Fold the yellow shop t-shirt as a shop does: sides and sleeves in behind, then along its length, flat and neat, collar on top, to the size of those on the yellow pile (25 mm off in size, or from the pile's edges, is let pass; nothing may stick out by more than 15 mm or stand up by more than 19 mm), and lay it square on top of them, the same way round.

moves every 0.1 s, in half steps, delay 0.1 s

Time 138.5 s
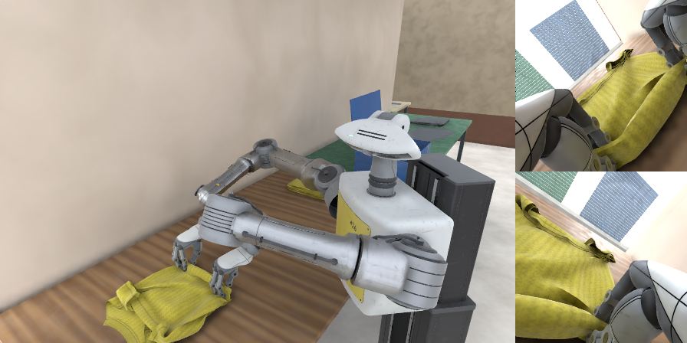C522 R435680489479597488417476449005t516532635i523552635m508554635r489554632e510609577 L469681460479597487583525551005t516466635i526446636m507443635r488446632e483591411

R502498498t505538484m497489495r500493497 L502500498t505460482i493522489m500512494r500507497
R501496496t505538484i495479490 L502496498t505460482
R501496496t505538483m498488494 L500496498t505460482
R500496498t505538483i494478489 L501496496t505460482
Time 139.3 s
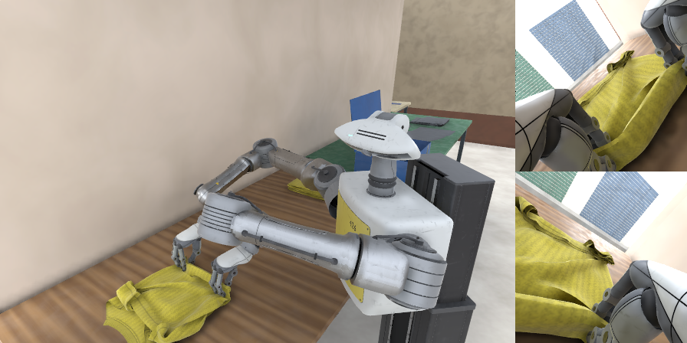C522 R434679488480597488417476449004t516534634i526554636m505555636r489552632e509608577 L469679460479597487583524550005t516466635i526446636m506444636r489447632e483590410

R497472491t505539483 L497474491t505460482
R496464489t505539483 L496464489t505460482
R494456489t505539483 L496458489t505460482
R494452487t505539483 L494454489t505460482e508456489
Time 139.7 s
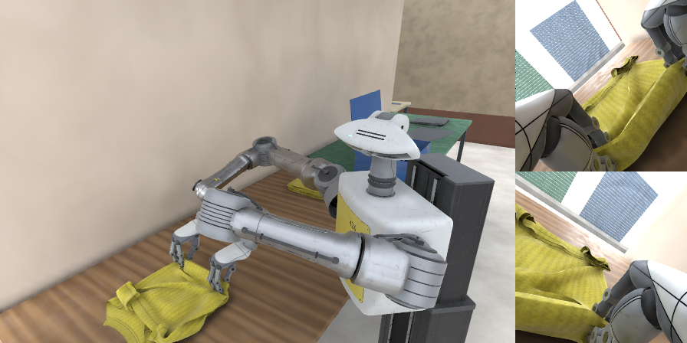C522 R434675487480597488417476449004t516534634i526554636m504554636r489551631e509606577 L468675459479597487583524550005t516466635i526446636m506444636r489447632e483586407

R494452487t505539483m502488494 L492452489t505460482e512446490
R494452487t505539483 L494452489t505460482e510454485
R494452489t505539483 L494452487t505460482
R494456489t505539483 L494456487t505460482
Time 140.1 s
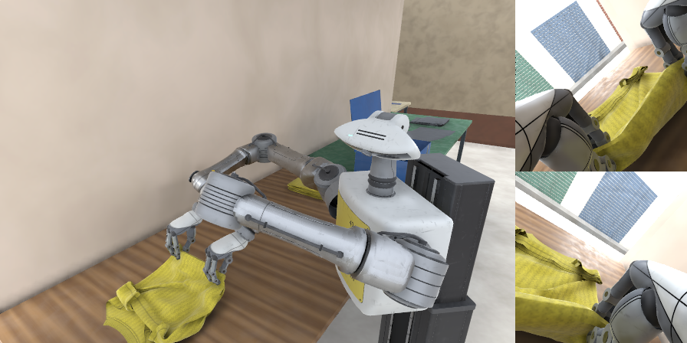C522 R431664485480597488417476449004t516534634i526553636m508554636r489551631e508602576 L466664456479597487583524550005t516466635i526446636m506444636r489447632e485576404

R495464491t505540483 L495464491t505460482
R497476493t505540483 L497476493t505460482
Rt505540483 Lt505460482
Rt505540483m496487494 L502496498t505460482
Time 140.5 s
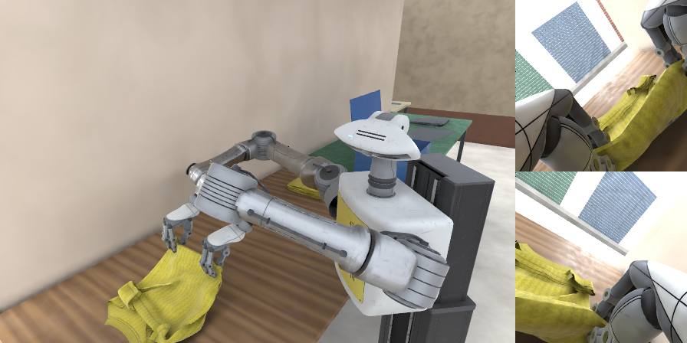C522 R430656483480597488417476449004t516534635i526553636m509554636r489551631e507599575 L464656454479597487583524550005t516466635i526446636m506444636r489447632e486571401

R502498498t505540483 Lt505460482
Rt505540483m499486493 Lt505460482
Rt505540482m503488493 Lt505460482
Rt505540482 Lt505460482
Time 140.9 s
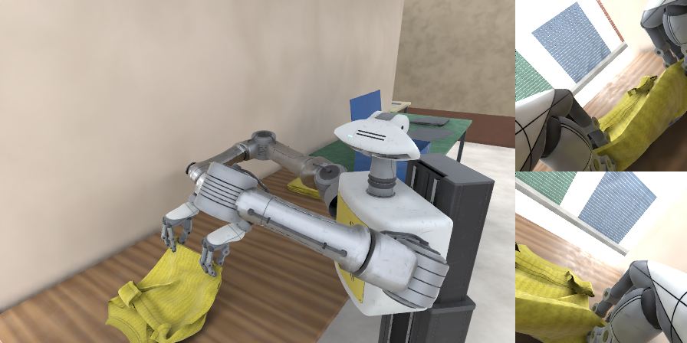C522 R430656483480597488417476449003t516534635i526554636m502553636r489549631e507599575 L464656454479597487583524550005t516466635i526446636m506444636r489447632e486570401

Rt505540482m504488493 Lt505460482
Rt505540482 Lt505460482
Rt505540482 Lt505460482
Rt505540482 Lt505460482
Rt505540482 Lt505460482
Rt505540482 Lt505460482
Rt505540482 Lt505460482
R503496496t505540482 L503496496t505460482
R499488494t505540482 L499488494t505460482
R496478487t505540482 L496480487502500498500t505460482
R491468480502498498500t505540482e482484485 L493468481503498496500t505460482
R487460476503498496500t505540482e477482480 L489460476503498496500t505460482
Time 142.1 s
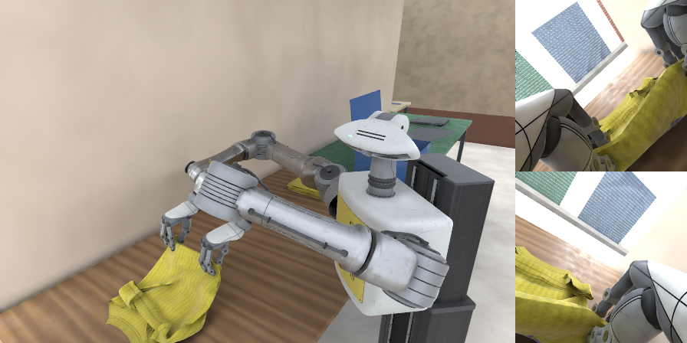C522 R429654482480597488417476449003t516534635i526554636m502553636r489549630e506598574 L463654453480597488583524551005t516466635i526446636m506444636r489447632e486569398

R485454476503498496500t505540482e475490480 L488456472503498496500t505460482
R488452474503498496500t505540482e473494478 L488454472503498496500t505460482
R486452474503498496500t505540482e473488476 L488452474503496496500t505460482
R486452474503496496500t505540482 L486452474503496496500t505460482
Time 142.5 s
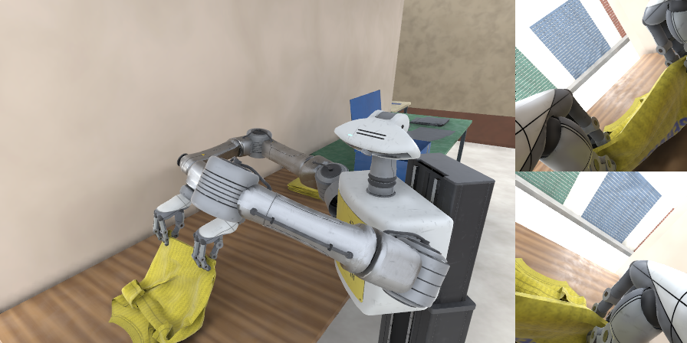C522 R426645477483598489417480447003t516534635i526554636m502553636r489549630e501595570 L460645448483598489583520552005t516466635i526446636m506444636r489447632e487563390

R486452474503496496500t505540482 L486452474503498496500t505460482
R485452476503498496500t505540482 L488454474503498496500t505460482
R485454476503498496500t505540482 L488456474503498496500t505460482
R487458478503498496500t505540482 L489460476503498496500t505460482
